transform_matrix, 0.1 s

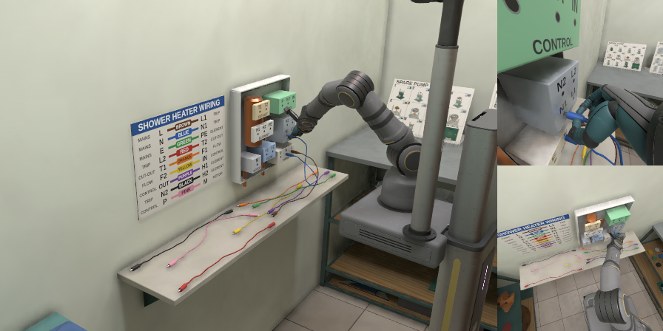R 573 -135 221, 65 3 -76, 4 -100 0, 3, tips 13 26 91, 16 44 93, 5 38 53. Base. Camera -471 1410 835, 59 -72 -37, -77 -63 1
matrix: 0.755 0.043 0.654 0.573 0.029 -0.999 0.031 -0.135 0.655 -0.004 -0.756 0.221; gripper: 0.003; thumb: 0.013 0.026 0.091; index: 0.016 0.044 0.093; middle: 0.005 0.038 0.053
base: 0.000 0.000 0.000

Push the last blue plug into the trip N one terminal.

matrix: 0.755 -0.001 0.655 0.577 -0.003 -1.000 0.002 -0.134 0.655 -0.004 -0.755 0.221; gripper: 0.000; thumb: 0.017 0.046 0.080; index: 0.021 0.025 0.078
